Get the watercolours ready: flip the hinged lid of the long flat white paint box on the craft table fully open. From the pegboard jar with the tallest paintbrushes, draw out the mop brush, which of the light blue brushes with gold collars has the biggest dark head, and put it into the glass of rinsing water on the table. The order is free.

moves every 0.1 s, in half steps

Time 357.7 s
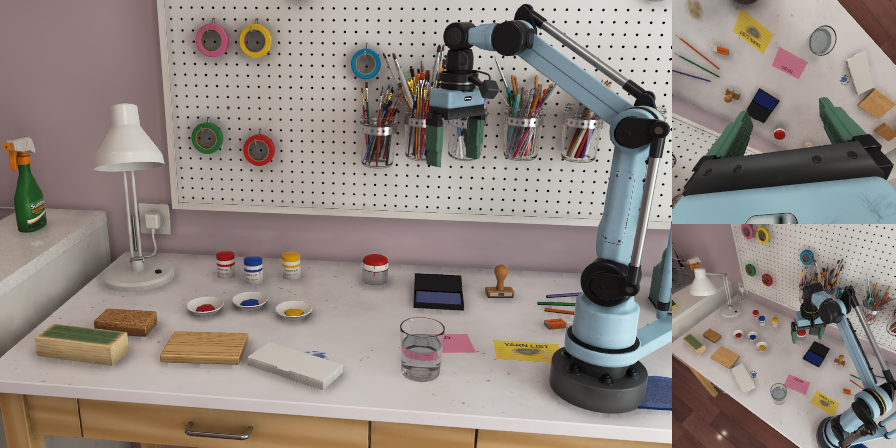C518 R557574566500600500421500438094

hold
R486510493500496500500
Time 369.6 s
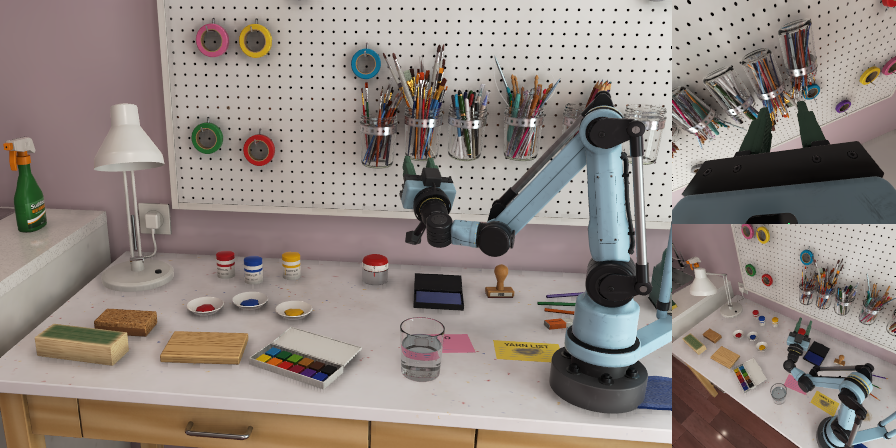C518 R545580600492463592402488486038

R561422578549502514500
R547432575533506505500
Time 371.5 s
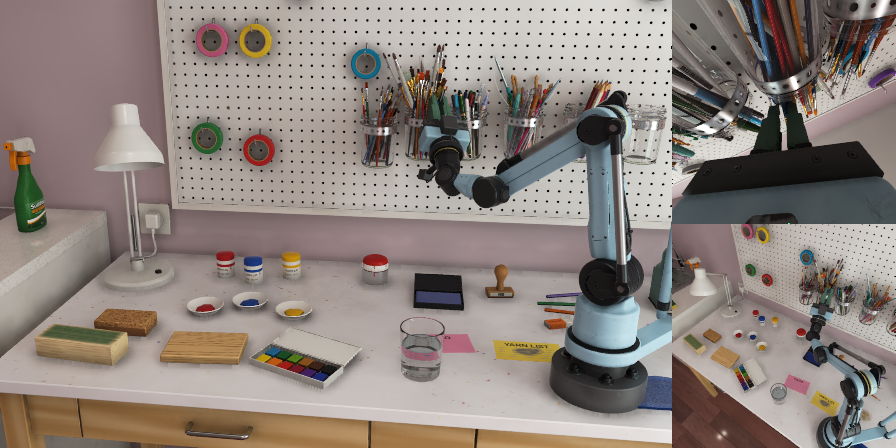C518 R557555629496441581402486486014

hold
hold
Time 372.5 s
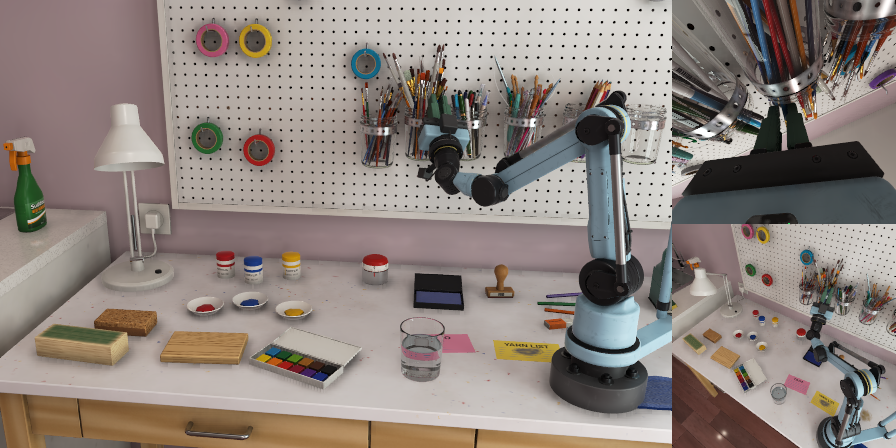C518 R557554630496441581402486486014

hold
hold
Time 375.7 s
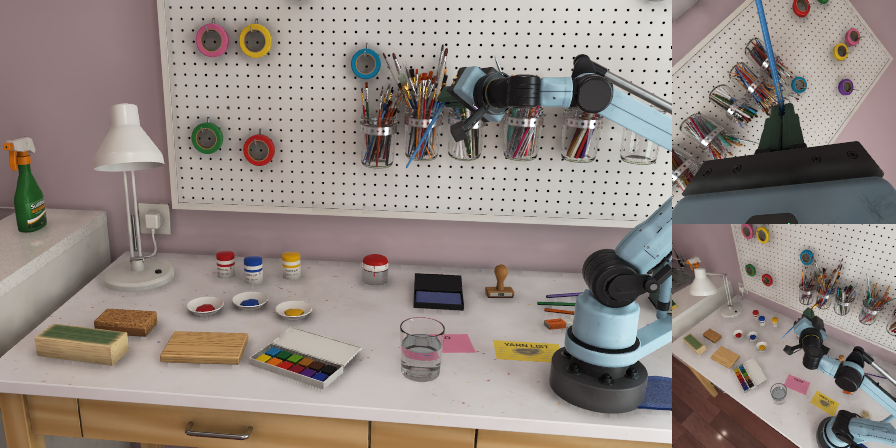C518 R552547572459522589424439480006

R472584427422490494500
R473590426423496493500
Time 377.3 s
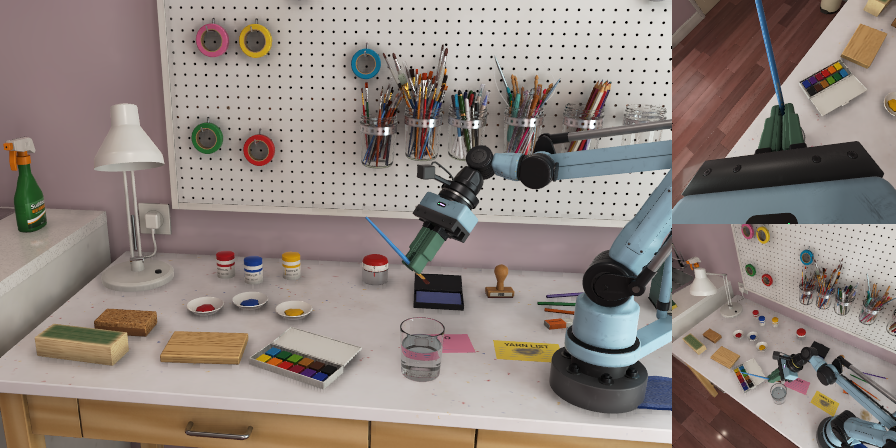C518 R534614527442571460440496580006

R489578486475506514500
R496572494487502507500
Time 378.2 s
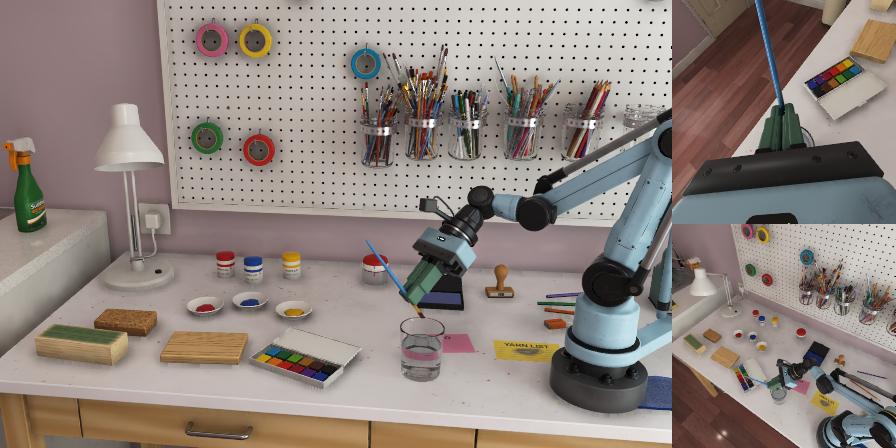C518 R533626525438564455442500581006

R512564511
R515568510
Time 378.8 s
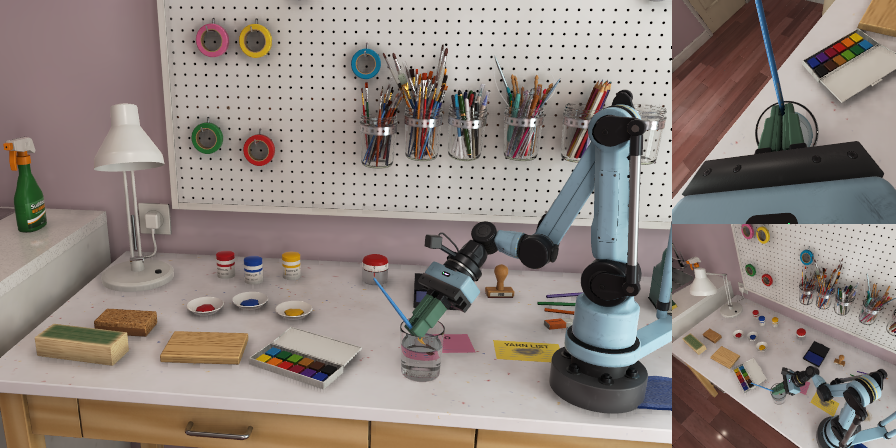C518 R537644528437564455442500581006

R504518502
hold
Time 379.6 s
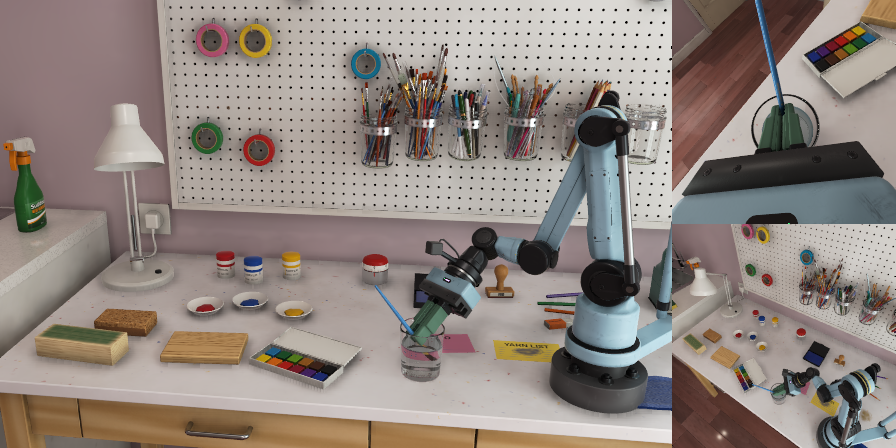C518 R537646528438564455442500581006

hold
hold
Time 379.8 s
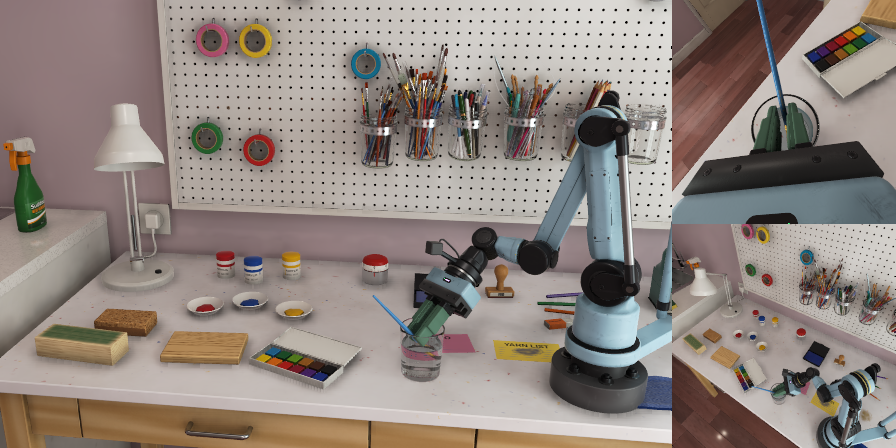C518 R537646528438564455442500581014

R504492502
R512476508
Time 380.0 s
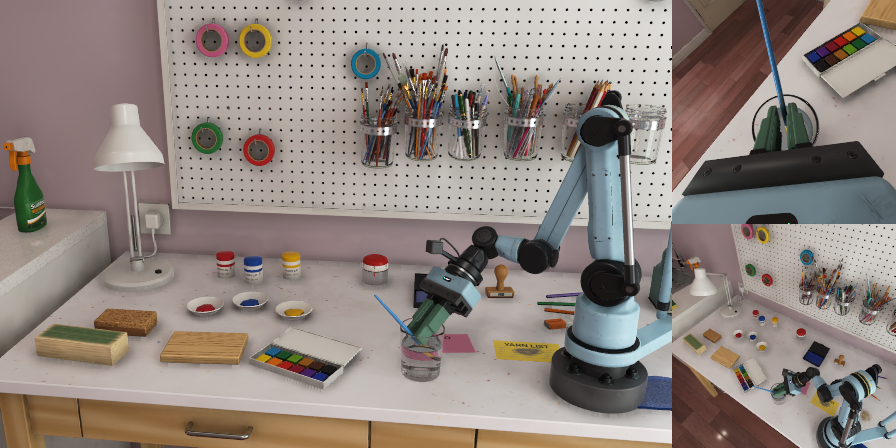C518 R537646528438564455442500581014

R520458514
R525442517
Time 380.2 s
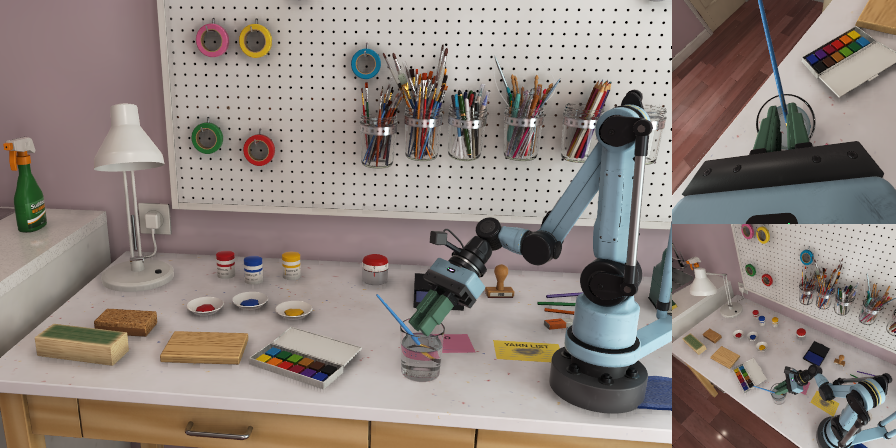C518 R540641530438564455442500581014

R522446514
hold
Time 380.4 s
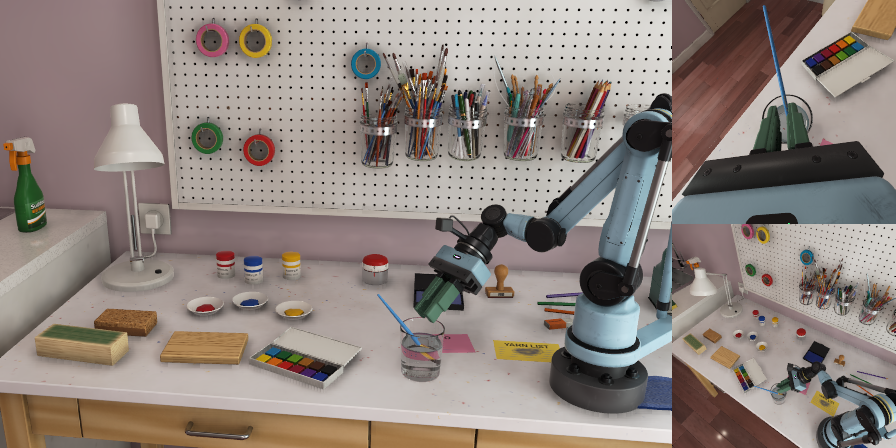C518 R542636532438564455442500581014

R503490504
hold
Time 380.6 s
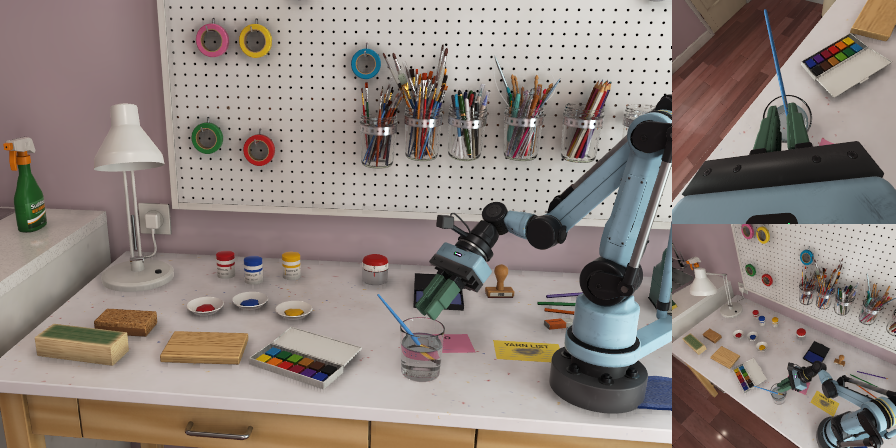C518 R542635532438564455442500581014

hold
R511464510500500500540
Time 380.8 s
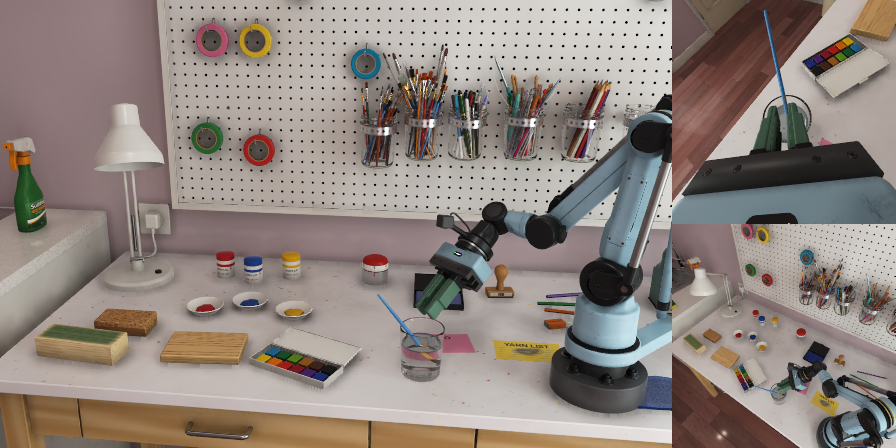C518 R542635532438564455442500581014

R522428518500500500540
R534402522500500500540
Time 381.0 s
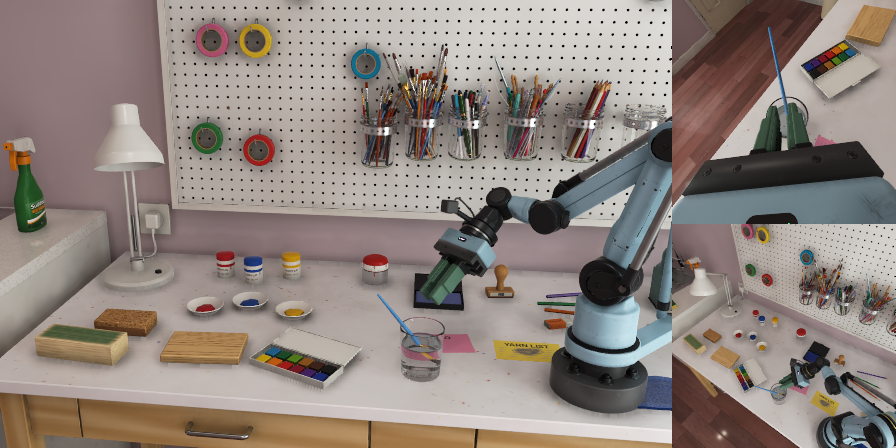C518 R544629534438564455442500581014

R536398522500500500540
R526424515500500500540
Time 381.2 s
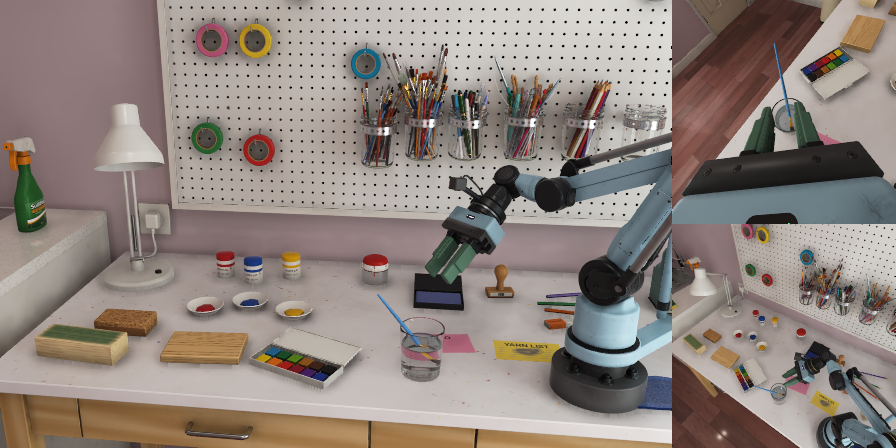C518 R548617536438565455442500581037

R512462508500500500540
R502492501499500502540
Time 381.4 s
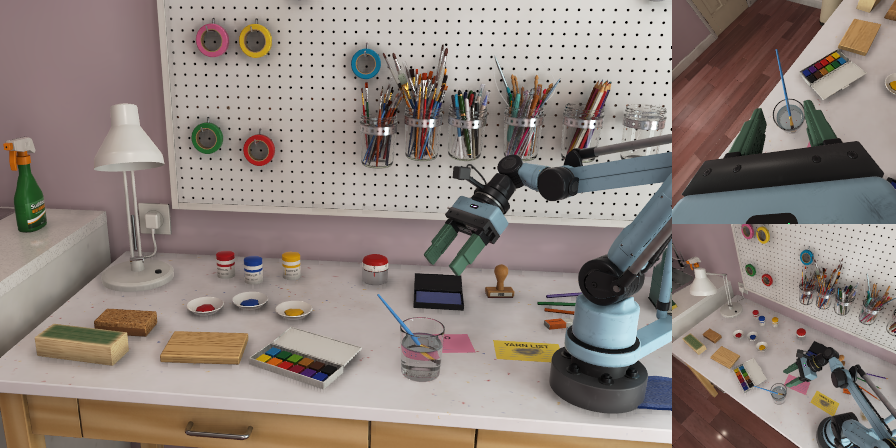C518 R549614537438565456442500581054

R500500500499500502540
hold
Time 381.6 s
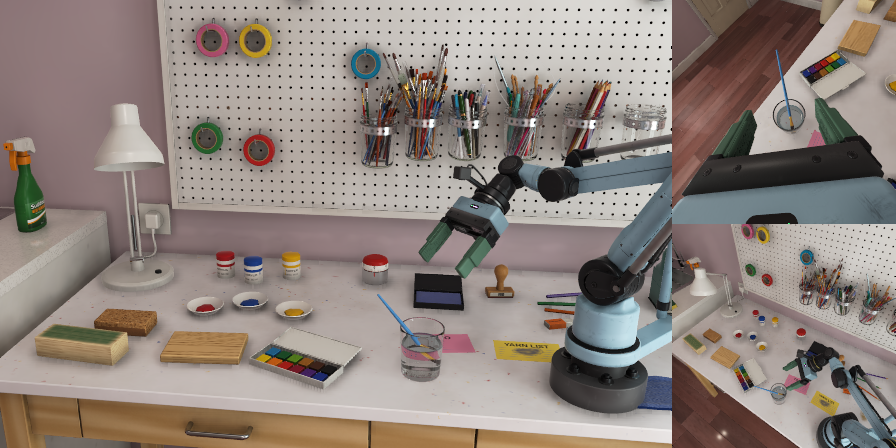C518 R549614537438564455442500581090

hold
hold
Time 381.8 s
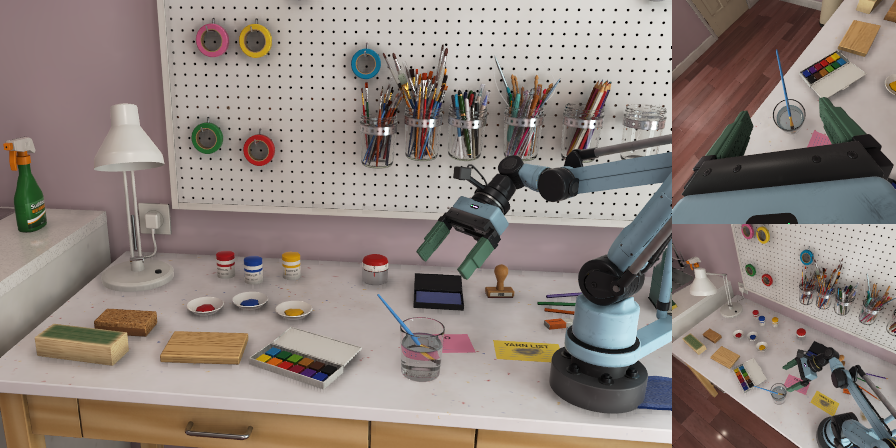C518 R549614537438564455442500581094

hold
hold
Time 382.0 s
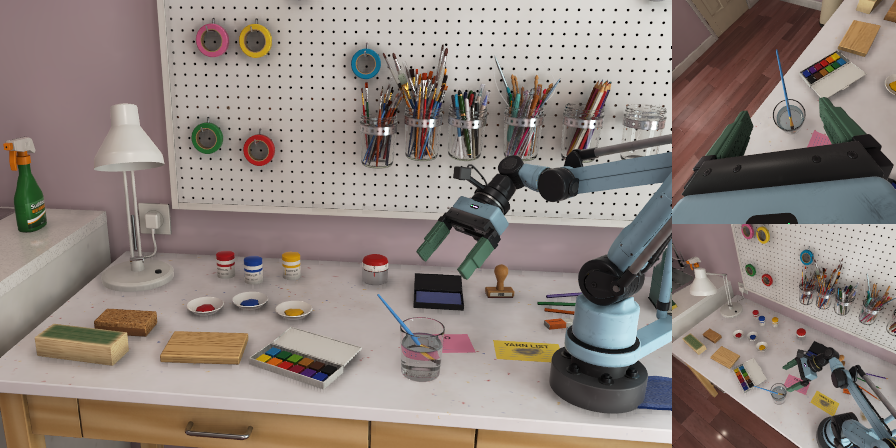C518 R549614537438564455442500581094

hold
hold
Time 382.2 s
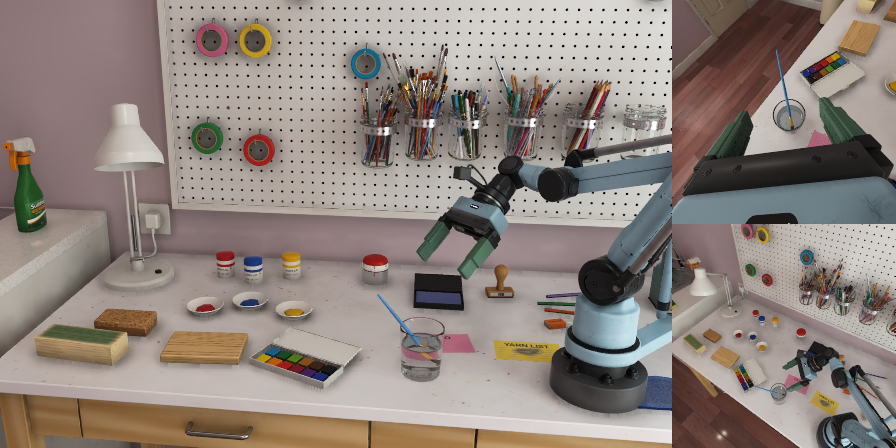C518 R549614537438564455442500581094

hold
hold
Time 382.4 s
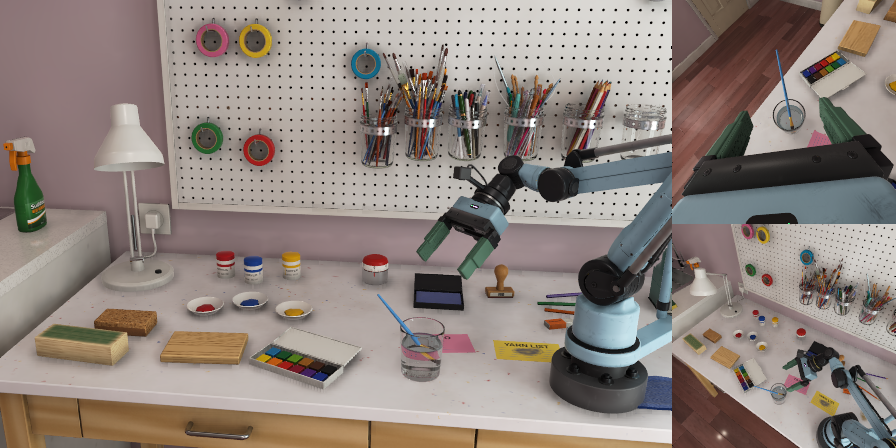C518 R549614537438564455442500581094

done
